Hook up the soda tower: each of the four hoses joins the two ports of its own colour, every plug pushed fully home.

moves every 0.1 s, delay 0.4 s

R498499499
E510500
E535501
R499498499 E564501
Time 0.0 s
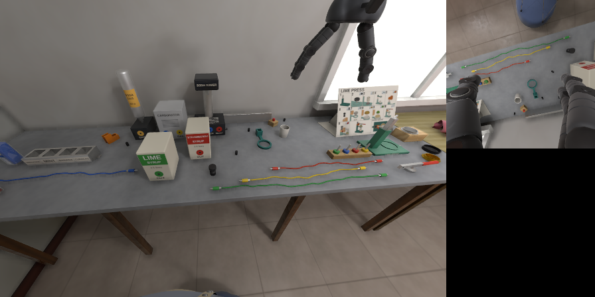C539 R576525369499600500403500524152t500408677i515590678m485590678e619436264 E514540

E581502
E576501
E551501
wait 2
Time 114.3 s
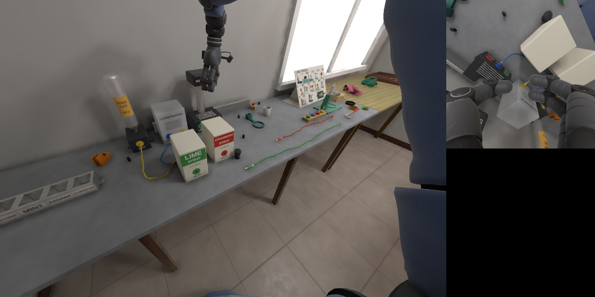C540 R484560434487599501474497404028t500474658i515525660m485525660e563462342 E495540

B505489499
hold
hold
hold
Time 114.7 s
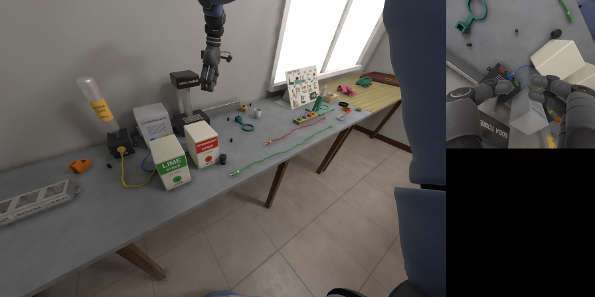C540 R483560434487599501474497404028t500474658i515525660m485525660e564462343 E495540

hold
hold
hold
hold
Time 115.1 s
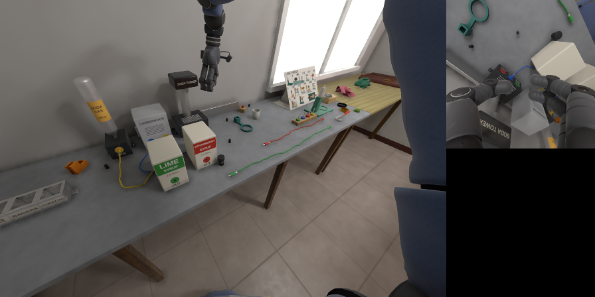C540 R483559434487599501474498404028t500474658i515525660m485525660e566462344 E495540

R502505490
R508512481500499500500
R515521470500495500500
R518526461501491500500
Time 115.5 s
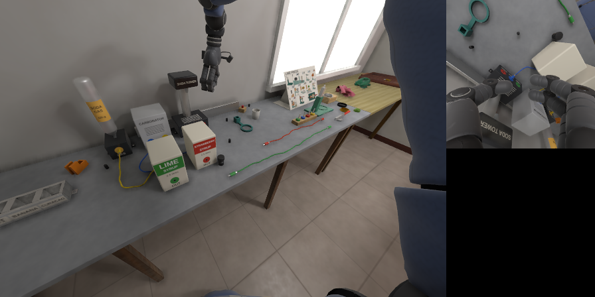C540 R484560434487599501474497404028t500474658i515525660m485525660e566462344 E495540

R519529456501487500500
R519530455501484500500e536503493
R519530456501482500500
R519530456501481500500
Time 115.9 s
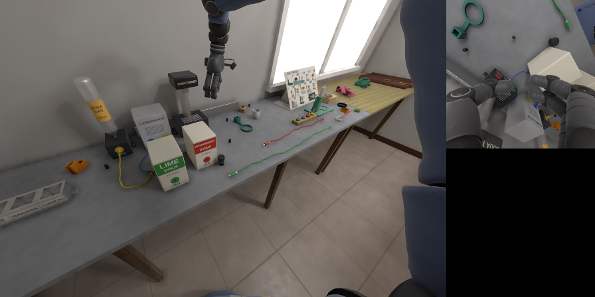C540 R489567425487599501478498402028t500474658i515525660m485525660e575463343 E495540

R519530456501480500500
R519531456500480500500e531514499
R519531456500481500500e533521503
R518531458501481500500e531520502
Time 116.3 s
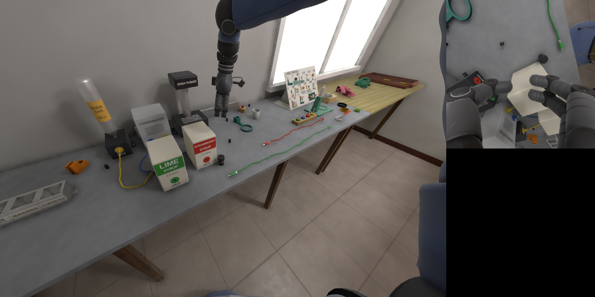C540 R497580407487599501502501400028t500474658i515525660m485525660e591463340 E495540

R518533459501482500500e526516500
R517535459501484500500e524518501
R516539462500487500500e528533509
R514540468500491500500e524537512
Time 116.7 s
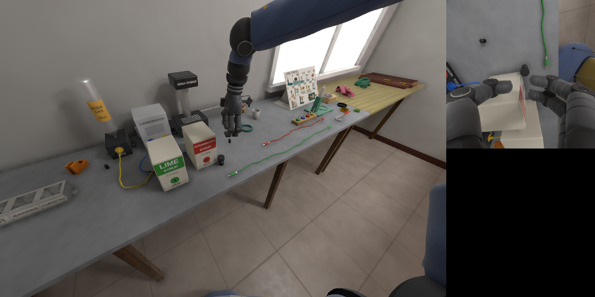C540 R505594389487599499530503405028t500474658i515525660m485525660e605468338 E495540

R509536479
R504527489
R500514496
R499504498
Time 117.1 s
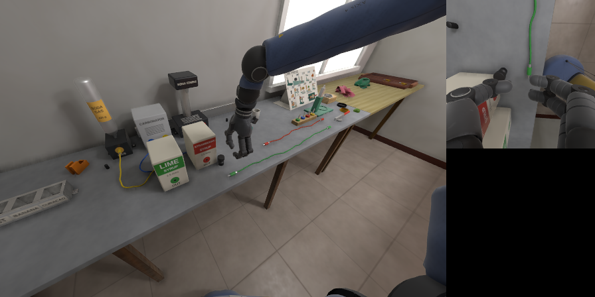C540 R513610373487599498550505413028t500474658i515525660m485525660e616477339 E495540

R499499499500499500500
hold
hold
R498506499500502499500
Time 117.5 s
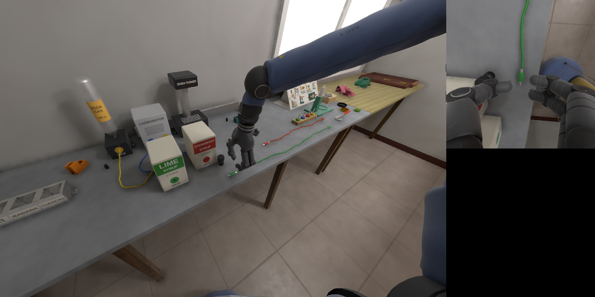C540 R514619369487599497552504414028t500474658i515525660m485525660e619485343 E495540

R496514498499505498500
R495524498498509496500e483512517
R496530499498511496500e480513518
R497532498499507497500e485518517
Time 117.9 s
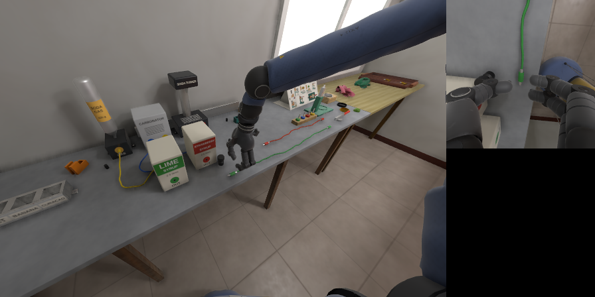C540 R514619369487599497552504415028t500474658i515525660m485525660e619485343 E495540

R499528499e493518513
R499520498e497516510
R499512499
hold
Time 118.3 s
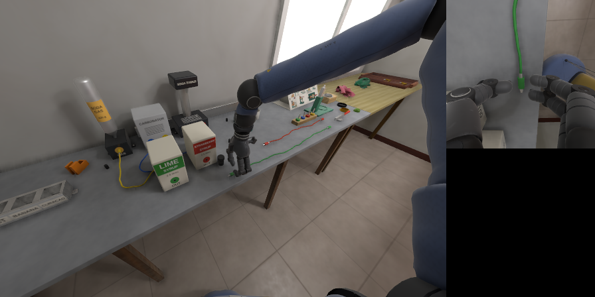C540 R513629369491600496543500409028t500474658i515525660m485525660e613489349 E495540

hold
Rt500503500i500497501m500495499
Rt500504500
Rt500504500i500496501m500495500
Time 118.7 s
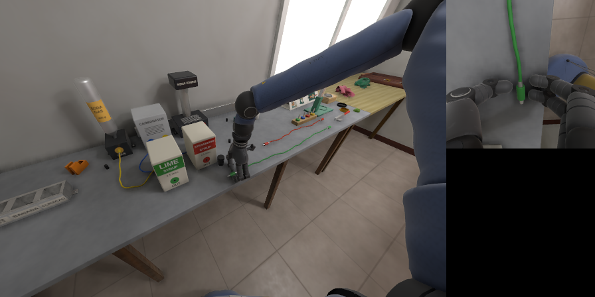C540 R513639368492600496541499409028t500474658i515525659m485525660e610495353 E495540

R499501499t500503500i500497501m500495500
Rt500503500i500497501m500496500
Ri500497501m500495500
R500501499500500500500t500503500m500495500
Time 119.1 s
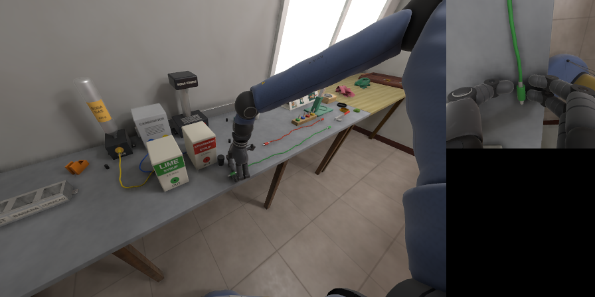C540 R513639369492600496541499409023t500477658i515523659m485521660e610495354 E495540

Rt500503501i500497502m500499501
Rt500498501i500497502m500501500
Ri500497502
Ri500496501
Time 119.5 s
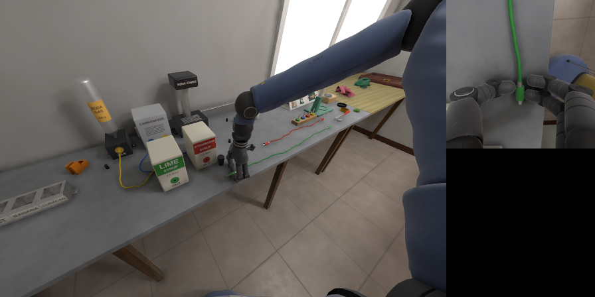C540 R513639369492600496541500409016t500480658i515519658m485517660e610495354 E495540

hold
Rt500500501i500500502
Rt500506498i500498500m500495498
Rt500512495i500494497m500490495
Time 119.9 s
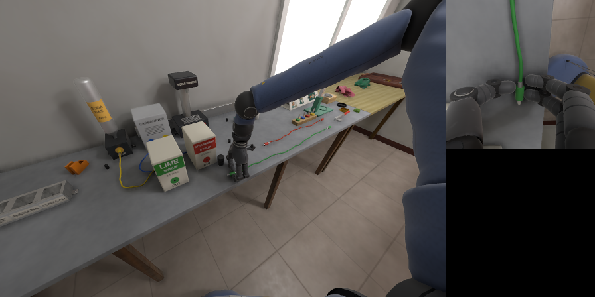C540 R513639369493600496540499409015t500480658i515516659m485517660e610495354 E495540

Rt500516492i500489495m500486493
hold
hold
hold
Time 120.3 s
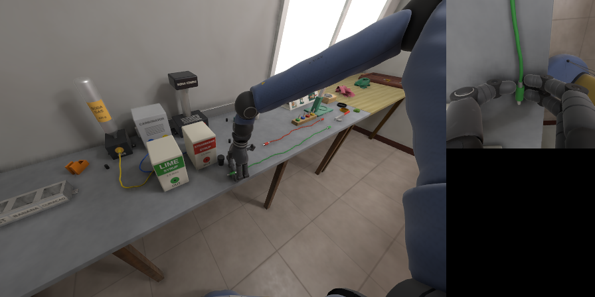C540 R513639369493600496540499409013t500480658i515515659m485517660e610495354 E495540

Rt500511494i500491497m500488495
hold
Rt500510495
Ri500492497
R499500499m500489495
Rt500509496i500493498
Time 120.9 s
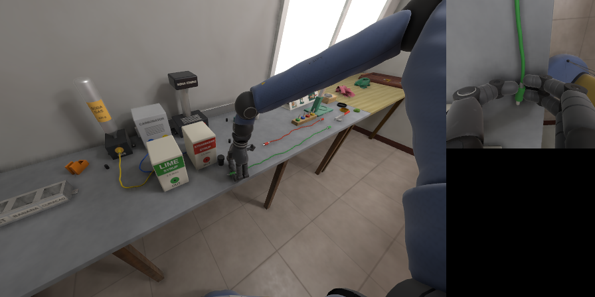C540 R513639369493600496540499409007t500485657i515513658m485515659e610496354 E495540

R499499499m500490496
R499493499t500508496
R499485499e513504496
R498470500500501500500t500507497i500494498m500491496e517505494
R496458502t500505498i500496498m500493497e512492490
R492449505500502500500e503477486
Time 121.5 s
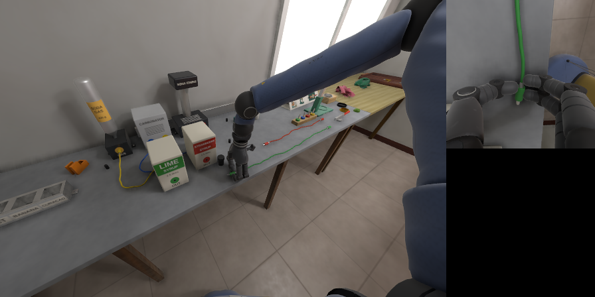C540 R513639369493600496540499409007t500484657i515513658m485515660e610495354 E495540

R487446507t500506497i500495498e497471486
R483445507500502500500m500492496e493472487
R481446508500502500500e490473488
R478449507500503499500e486475491
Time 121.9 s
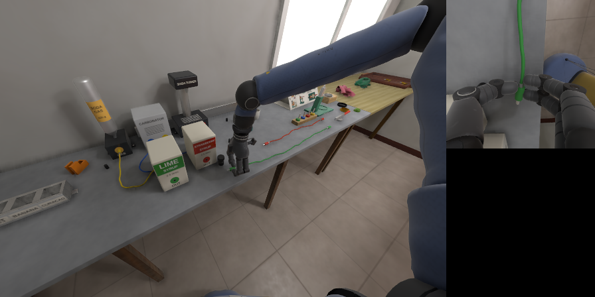C540 R512628369492600496540500408007t500484658i515513660m485515661e614494350 E495540

R474451504500505499500e481477493
R469454501500509500500e479479495
R467457499500514500500e479481496
R467461497500517500500e478484498
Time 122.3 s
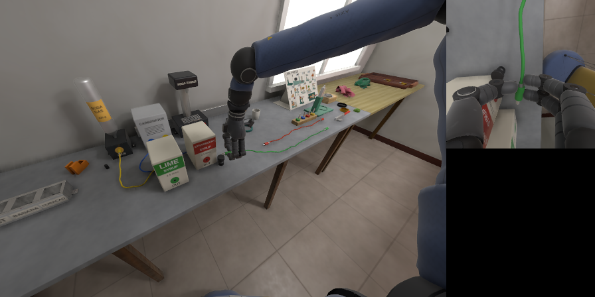C540 R508608372492600497537500407008t500484658i515513660m485515661e612481345 E495540

R467465496500519500500e478487499
R467468495500519500500e476485497
R466470495500518500500e473481494
R465470495500518500500e471483495
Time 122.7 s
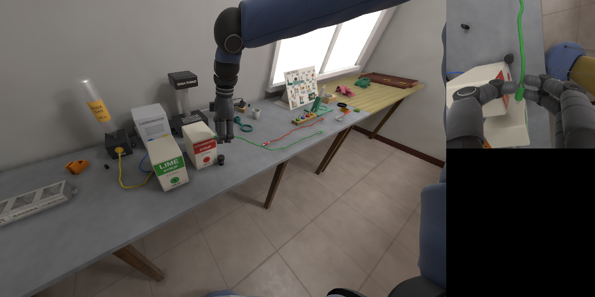C540 R495586374492600498525500403008t500484658i515513660m485515661e603471342 E495540

R464471497500519500500e471488498
R462475506500519500500e467493502
R462479516500518500500e464495505
R468490531501515500500e464501508
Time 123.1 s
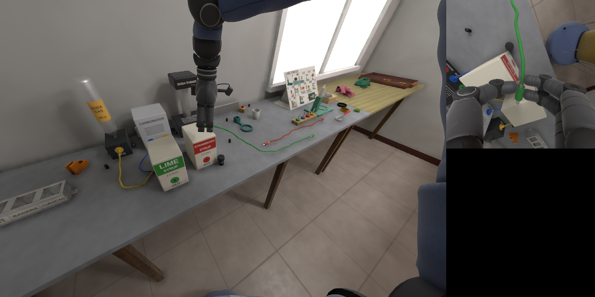C540 R481573372492600500497500400008t500484658i515513660m485515661e592464340 E495540

R477501542502512499500e467506511
R488512548504511498500e472511513
R496518550505510498500e477513514
R503523549505509497500e480515514
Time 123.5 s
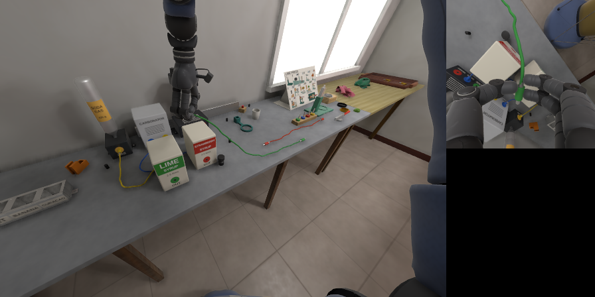C540 R466562376492600502470499405008t500484658i515513660m485515661e577459340 E495540

R505524548506508497500e480516514
R506525548506509496500e479518514
R506526547506509496500e476519514
R505528547506509496500e474521515
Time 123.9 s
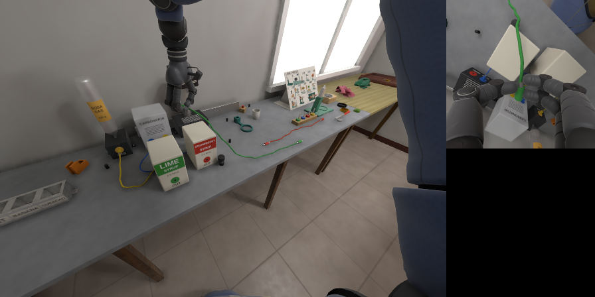C540 R460566395495600506455503411008t500484658i515513660m485515661e565462345 E495540

R504529545506509495500
R502533542505509495500
R499537540505508495500
R494543533505508496500
